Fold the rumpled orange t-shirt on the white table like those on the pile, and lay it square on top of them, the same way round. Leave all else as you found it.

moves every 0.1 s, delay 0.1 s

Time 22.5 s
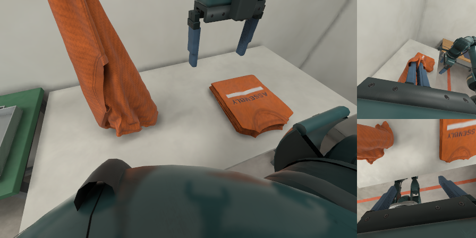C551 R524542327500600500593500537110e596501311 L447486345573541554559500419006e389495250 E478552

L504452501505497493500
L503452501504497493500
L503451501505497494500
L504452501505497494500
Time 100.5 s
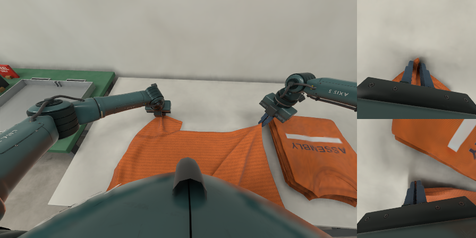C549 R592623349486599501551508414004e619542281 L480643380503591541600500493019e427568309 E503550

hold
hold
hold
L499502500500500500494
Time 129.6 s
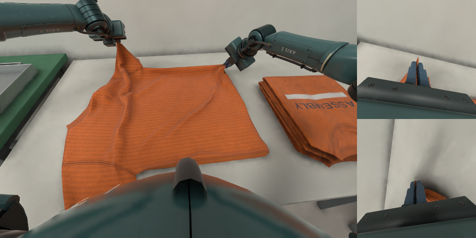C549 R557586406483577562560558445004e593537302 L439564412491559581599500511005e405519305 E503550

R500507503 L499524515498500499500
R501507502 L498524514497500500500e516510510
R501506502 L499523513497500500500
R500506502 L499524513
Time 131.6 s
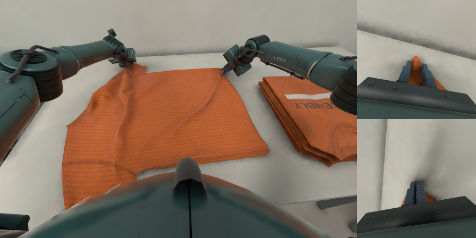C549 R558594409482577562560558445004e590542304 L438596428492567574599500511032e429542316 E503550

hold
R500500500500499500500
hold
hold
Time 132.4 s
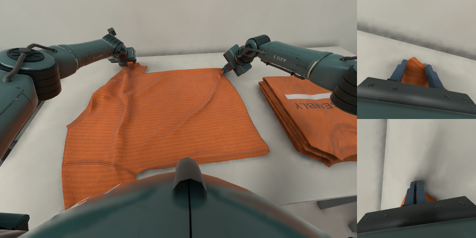C549 R558594409482577562560558445004e590542303 L438594428492567574599500511050e428541316 E503550

L501468489500500500504
L499470481496501499500
L496476473491501498500
L492482469488500498500
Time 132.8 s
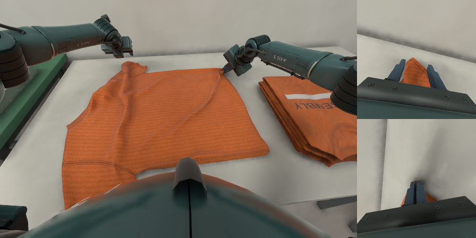C549 R558594409482577562560558445004e590542303 L438582422493570571599500511056e419531313 E503550

L490486466488500499500
L488490465489501499500
L487492464490500499504e474485482
L487495464490500499500e477487483
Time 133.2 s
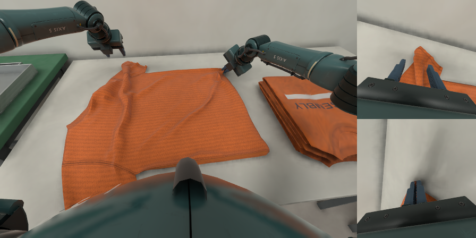C549 R558594409482577562560558445004e590542303 L433577408494580559599500511057e408524308 E503550

L487496463490500499500e477490482
L487499462489500499500e479493483
L488500462488500499503
L489501462487501498500
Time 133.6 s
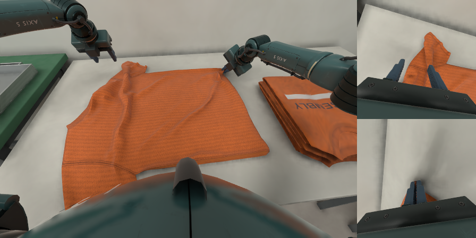C549 R558594409482577562560558445004e590542303 L428575392495588547599500511063e398519300 E503550

L489502461486501498500
L489504461486500499500
L491504462487500499503
L493503470489500499500
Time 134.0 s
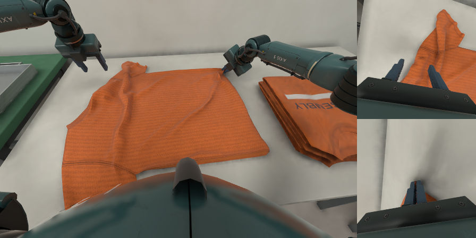C549 R558594409482577562560558445004e590542303 L423577375497595530599500511066e391518294 E503550

L495503479492500499500
L498503489
hold
L500500500
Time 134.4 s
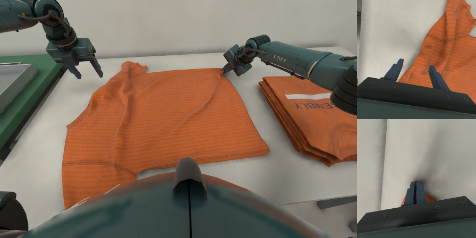C549 R558594409482577562560558445004e590542303 L421577368498598521599500511066e387519290 E503550

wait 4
L500500501
hold
hold
hold
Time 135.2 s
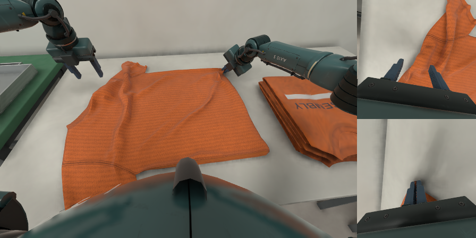C549 R558594409482577562560558445004e590542303 L421577368498598521599500511066e387519290 E503550

L500500500499496499500
L500501500499492499497
L500501500498487499500
L500501500498484498500
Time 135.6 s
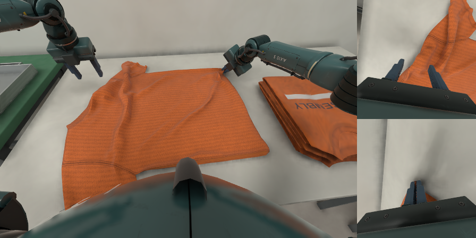C549 R558594409482577562560558445004e590542303 L421578368497598520598499519063e388519291 E503550

L500500500498483498500e505495504
L501500500498482498497
L502500500498482498500
L502502500498482498500
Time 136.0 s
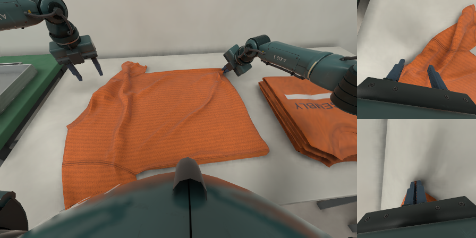C549 R558594409482577562560558445004e590542303 L422578368496599517592497540060e390518292 E503550

L502502500498483498500
L503502500498483498496
L503502500498483498500
L503502500498482498500
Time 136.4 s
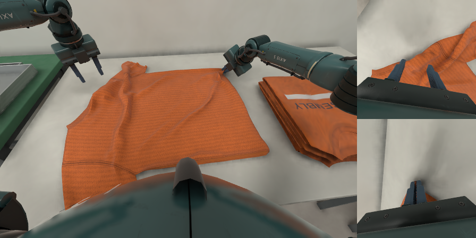C549 R558594409482577562560558445004e590542303 L422578368495599513578496562056e392517294 E503550

L504503500498482498500
L505503500498482498497
L504503500498483498500
L504503499498483498500
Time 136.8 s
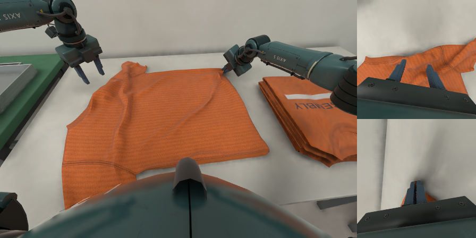C549 R558594409482577562560558445004e590542303 L424579368495600508559496581053e394518296 E503550

L505504500498482498500
L505504500498482498497
L505505500498483498500
L505505500499483498500
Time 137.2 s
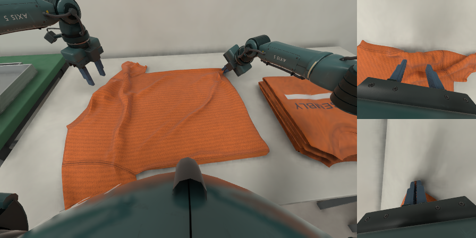C549 R558594409482577562560558445004e590542303 L426581368496600504533497594050e396518298 E503550

L506506500499482498500e505498504
L506506500498482498496
L506505500498483498500
L506508500498484498500
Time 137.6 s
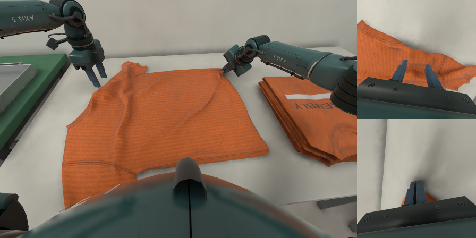C549 R558594409482577562560558445004e590542303 L429584368498600501507499600046e398518300 E503550

L506517501499488499500
L507527501499494499500
L505527500
L504520500
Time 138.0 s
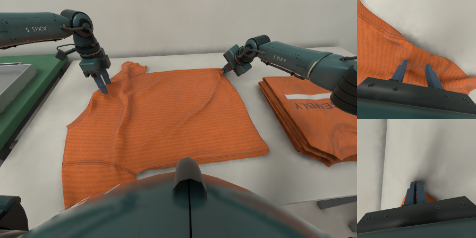C549 R558594409482577562560558445004e590542303 L431590368500600499493501600046e399521302 E503550

L502512500
L501508500500500500500
L500506500
L500506500
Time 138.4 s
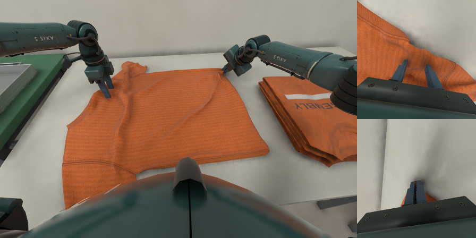C549 R558594409482577562560558445004e590542303 L432597368500600499493501600046e400524303 E503550

L500506500
L500505500
hold
L501503500
hold
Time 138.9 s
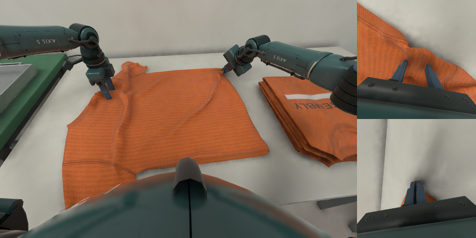C549 R558594409482577562560558445004e590542303 L432599368500600500493500600046e400525303 E503550

hold
L500503500500500500490
L500503500500500500490
L500503500500500500490
L500503499500500500490
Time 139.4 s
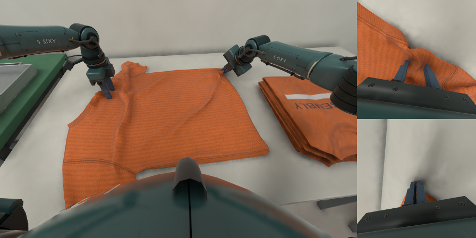C549 R558594409482577562560558445004e590542304 L432599368500600500493500600037e400525303 E503550

hold
hold
L499503500
L499503500499500500490
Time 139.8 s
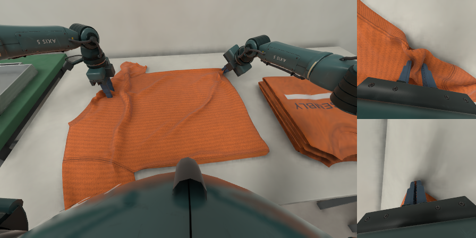C549 R558594409482577562560558445004e590542304 L432599368500600500493500600027e400524303 E503550

L499503500499500500490
L500503500500500500492
hold
hold
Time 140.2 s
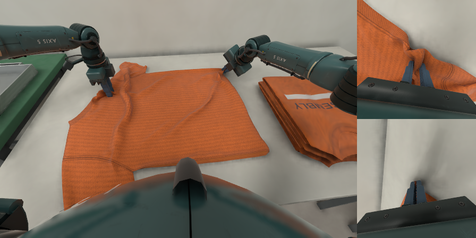C549 R558594409482577562560558445004e590542304 L432599368500600499493501600018e400525303 E503550

hold
L499503500500500499494
L499503500500500499494
L500503499499500500500
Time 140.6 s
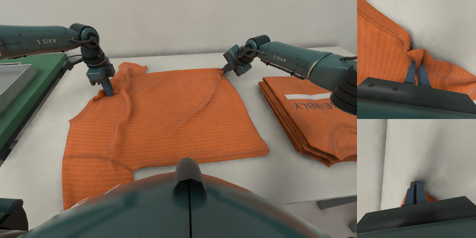C549 R558594409482577562560558445004e590542304 L432599368500600500493500600007e400525303 E503550

hold
hold
L499503500
hold
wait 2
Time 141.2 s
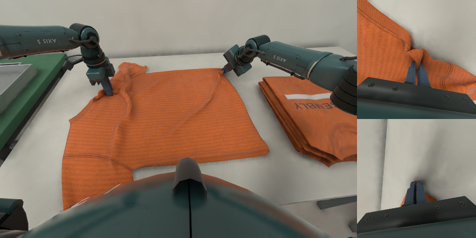C549 R558594409482577562560558445004e590542304 L432599368500600499493501600007e400525303 E503550

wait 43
L498498499500500503500
L497493499500500506500
L496486500500500509500
L495481500499500511500
